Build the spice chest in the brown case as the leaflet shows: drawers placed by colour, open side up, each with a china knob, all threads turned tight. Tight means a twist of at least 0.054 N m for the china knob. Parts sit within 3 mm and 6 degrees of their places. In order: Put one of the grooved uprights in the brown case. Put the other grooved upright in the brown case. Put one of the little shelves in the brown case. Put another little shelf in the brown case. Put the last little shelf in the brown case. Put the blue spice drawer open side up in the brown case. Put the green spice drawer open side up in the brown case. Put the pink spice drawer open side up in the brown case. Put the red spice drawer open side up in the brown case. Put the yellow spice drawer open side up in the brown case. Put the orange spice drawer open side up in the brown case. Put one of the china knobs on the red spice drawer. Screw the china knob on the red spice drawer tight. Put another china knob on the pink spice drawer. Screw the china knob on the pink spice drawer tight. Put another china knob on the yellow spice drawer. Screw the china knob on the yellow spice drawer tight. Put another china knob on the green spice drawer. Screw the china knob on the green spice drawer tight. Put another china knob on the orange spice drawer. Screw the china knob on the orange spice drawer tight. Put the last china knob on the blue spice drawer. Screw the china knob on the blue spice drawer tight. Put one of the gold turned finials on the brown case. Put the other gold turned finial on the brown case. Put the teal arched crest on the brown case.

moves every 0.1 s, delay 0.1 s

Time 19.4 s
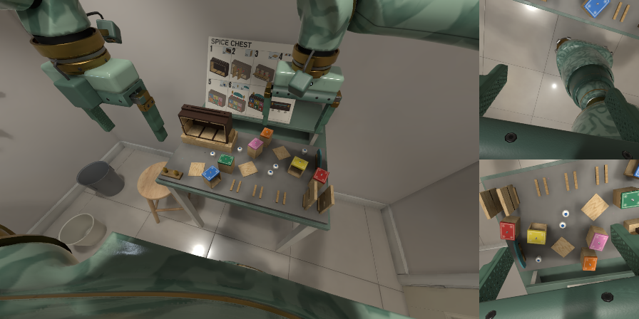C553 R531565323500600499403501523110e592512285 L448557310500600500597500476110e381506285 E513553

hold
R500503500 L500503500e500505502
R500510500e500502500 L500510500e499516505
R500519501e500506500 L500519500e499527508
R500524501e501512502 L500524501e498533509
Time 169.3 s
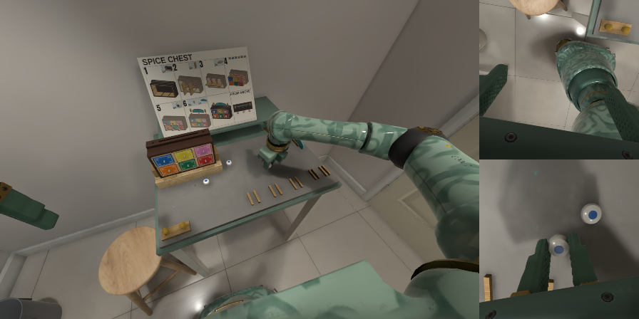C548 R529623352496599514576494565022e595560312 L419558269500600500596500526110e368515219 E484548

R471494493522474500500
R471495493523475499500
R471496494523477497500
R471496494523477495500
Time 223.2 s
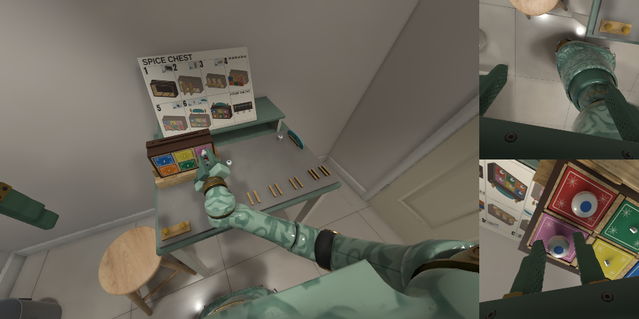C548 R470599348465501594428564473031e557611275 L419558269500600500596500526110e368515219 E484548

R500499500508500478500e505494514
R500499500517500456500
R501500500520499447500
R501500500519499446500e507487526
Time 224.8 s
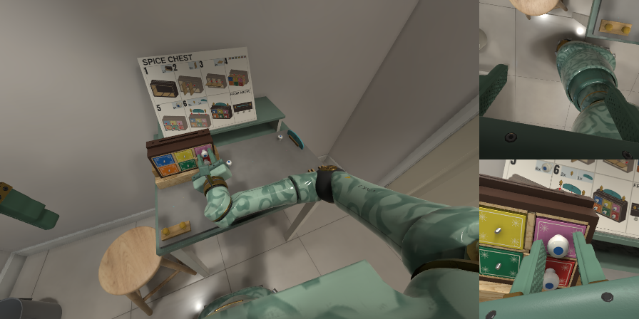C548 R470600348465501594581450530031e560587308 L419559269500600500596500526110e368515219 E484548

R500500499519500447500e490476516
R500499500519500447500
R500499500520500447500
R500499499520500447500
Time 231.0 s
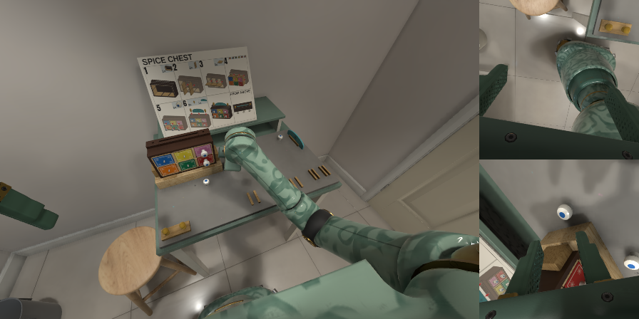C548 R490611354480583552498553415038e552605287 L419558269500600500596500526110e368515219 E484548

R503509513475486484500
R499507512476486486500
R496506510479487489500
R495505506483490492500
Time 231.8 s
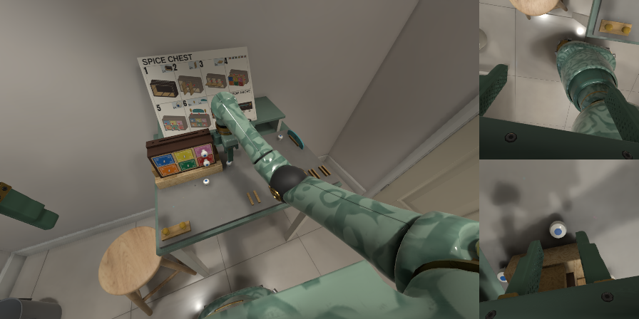C548 R489617361500600500535500406038e531582305 L419558269500600500596500526110e368515219 E484548

R500507501
R499515501500500501500
R499519501
R500519500
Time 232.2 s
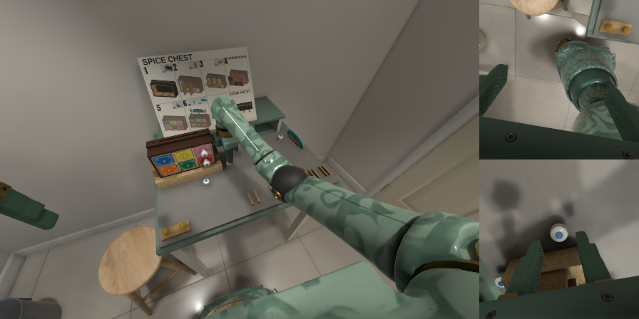C548 R489621361500600500535500406038e532583305 L419558269500600500596500526110e368515219 E484548

R500518499
R500516499
R501509500
R501503500
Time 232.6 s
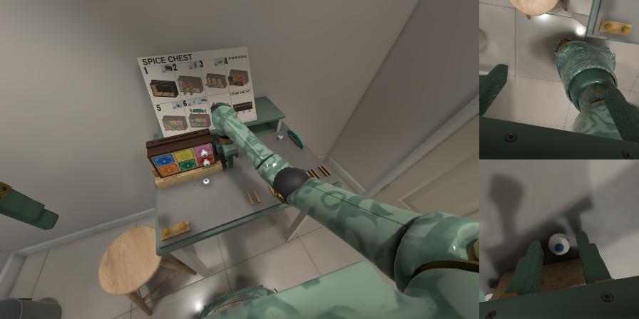C548 R489628361500600500535500406038e533584304 L419558269500600500596500526110e368515219 E484548

hold
hold
R500499500500500500462
hold
hold
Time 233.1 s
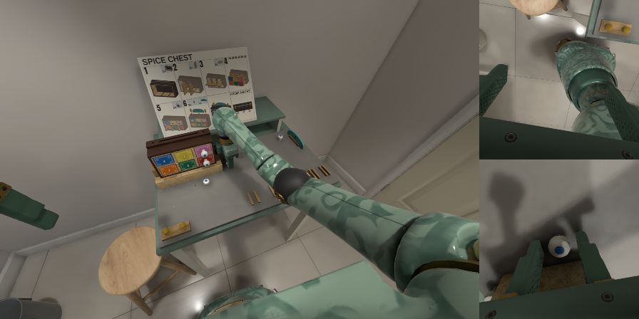C548 R489629361499600500535500406033e534584304 L419558269500600500596500526110e368515219 E484548

hold
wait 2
R501493499502498500500
R502486499504495501500
R504486498506488502500
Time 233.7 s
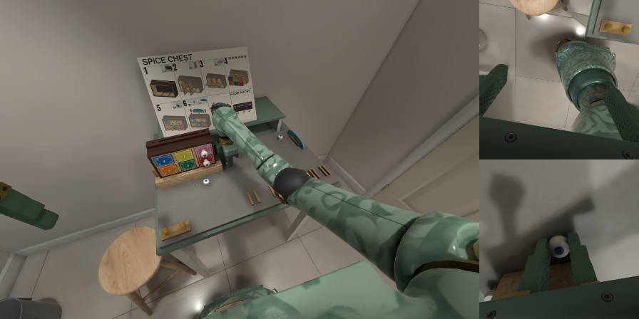C548 R489628361499600501536501407022e534585304 L419558269500600500596500526110e368515219 E484548

R505491496508481502500
R507492494512476501500
R507491492513473500500
R506490491513473499500
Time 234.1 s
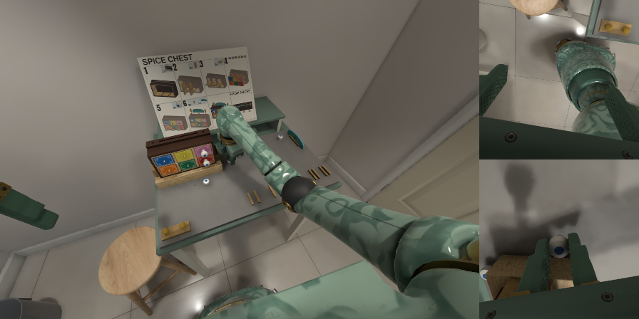C548 R491623359495599514558514420022e540591301 L419558269500600500596500526110e368515219 E484548

R504491492513474499500
R503491491514474497500
R502490490516472495500
R500490489518471494500
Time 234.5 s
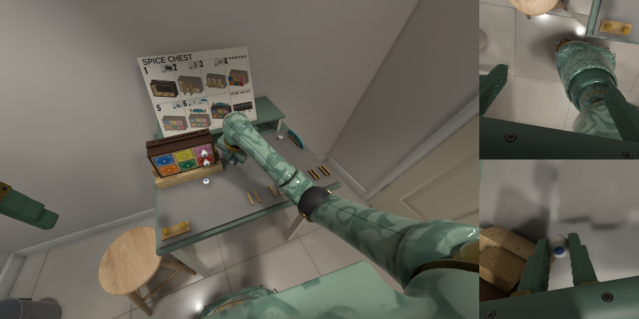C548 R493619356489594531584525452022e551597298 L419558269500600500596500526110e368515219 E484548

R498490489518471492500
R496490489519471490500
R495491489519473489500
R494491489520474488500
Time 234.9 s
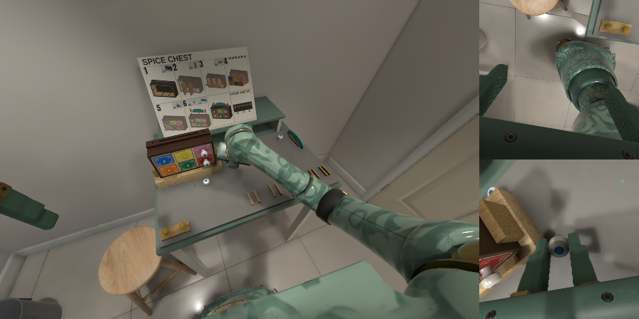C548 R492615351482585549598521499022e563597298 L419558269500600500596500526110e368515219 E484548

R492491489520475487500
R490491489520475485500
R490491490521477484500
R490491490521478483500
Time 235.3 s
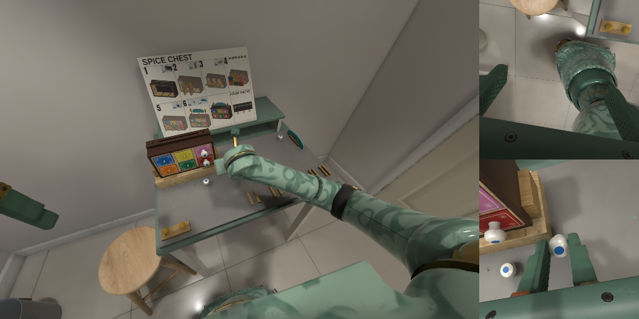C548 R489611346476572565592495539022e570595299 L419558269500600500596500526110e368515219 E484548

R488491490522479482500
R487492490522481480500
R486492490522482479500
R485492490522484479500
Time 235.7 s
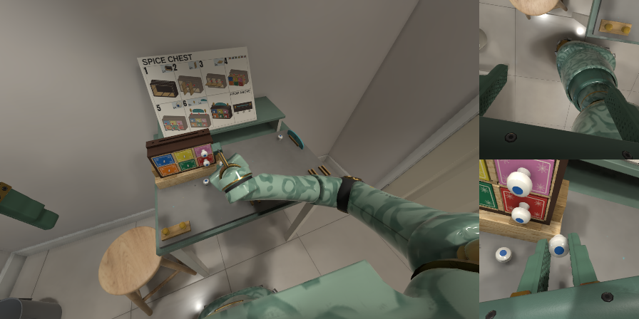C548 R485608342472558577574462556022e571591303 L419558269500600500596500526110e368515219 E484548

R485492491523485478500
R484493491523486477500
R484493492522488477500
R483493492523490476500
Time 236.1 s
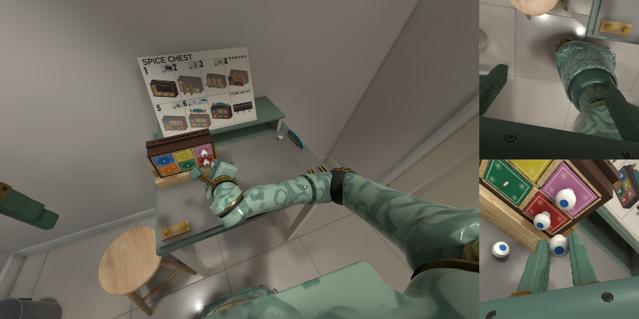C548 R478605338468537587537421548022e566587307 L419558269500600500596500526110e368515219 E484548

R482493492523491475500
R480493493523493475500
R479493494523494474500
R479494496522496474500
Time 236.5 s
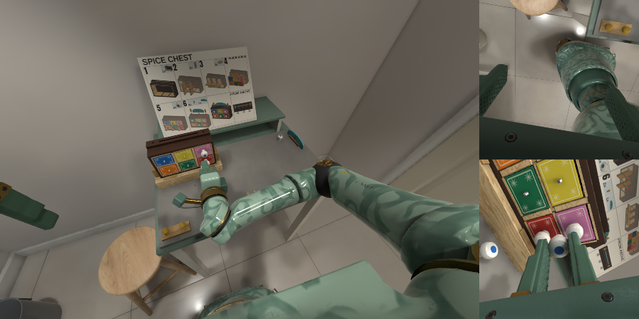C548 R470602335466518592499402519022e556584310 L419558269500600500596500526110e368515219 E484548

R479495498521497473500
R479496501518498473500
R480497504514499474500
R484498508509500479500
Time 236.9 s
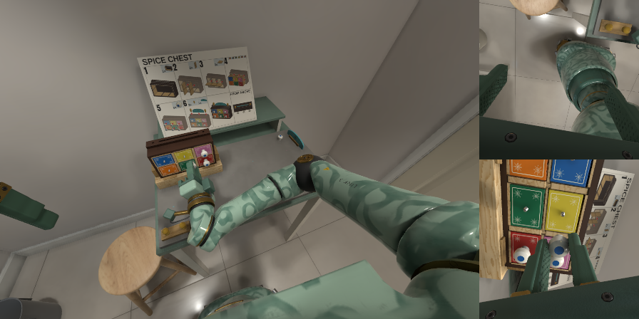C548 R461600334466502594460409488022e544579311 L419558269500600500596500526110e368515219 E484548

R489499509506500484500e484481506
R495499506503499491500
hold
hold
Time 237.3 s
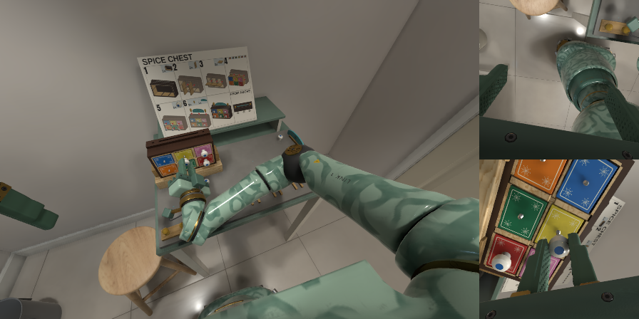C548 R456600338465500594440423478022e537572313 L419558268500600500596500526110e368515219 E484548

hold
R499501501
R498501503
R498500505
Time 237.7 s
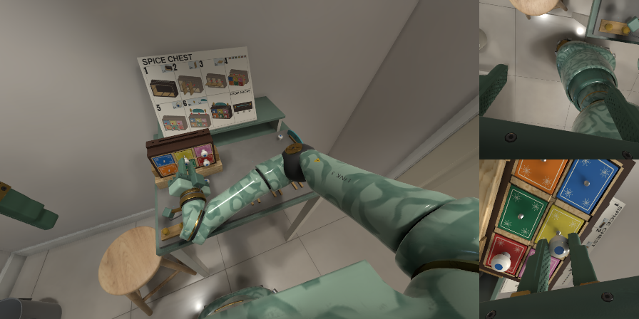C548 R456600338465501594440423478022e537572313 L419558268500600500596500526110e368515219 E484548

R498499506
R498499507
R498500506
hold
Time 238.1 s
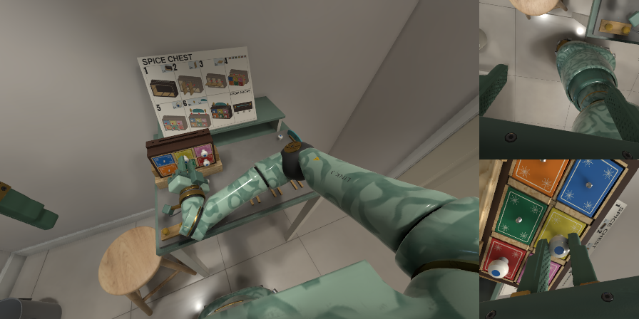C548 R455600340465501594440423478022e536571314 L419558268500600500596500526110e368515219 E484548

hold
R500500500
hold
R500499500499500504506
R500499500492500522500
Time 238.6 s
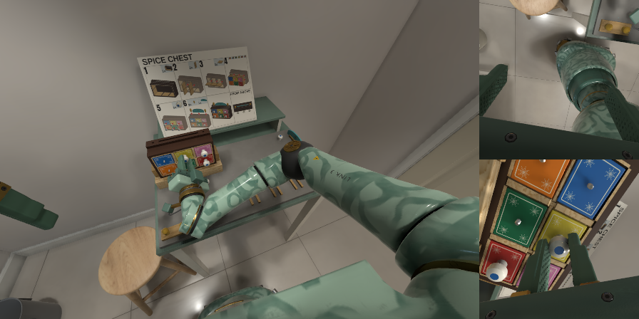C548 R454600342465500594440423478022e535570314 L419558268500600500596500526110e368515219 E484548

R500499500484500542500
R500499501481500551500
R501500501481500553500
R501500501480500554500e510521489
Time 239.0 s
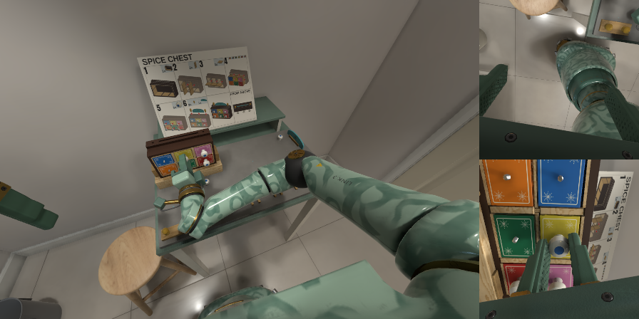C548 R454600342465501594485401495022e539577311 L419558268500600500596500526110e368515219 E484548

R501500500480500553500
R500499500481500553500
R500499500481500553500
R501499500481500553500
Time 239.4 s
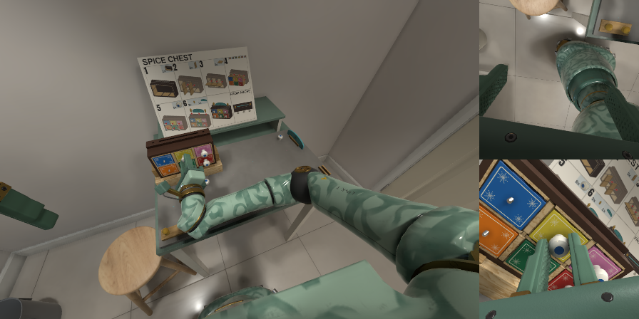C548 R454600342465501594560423523022e543587306 L419558269500600500596500526110e368515219 E484548

R501500500481500553500e505517485
R501500500480500553500
R501500500480500553500
R501500500481500553500
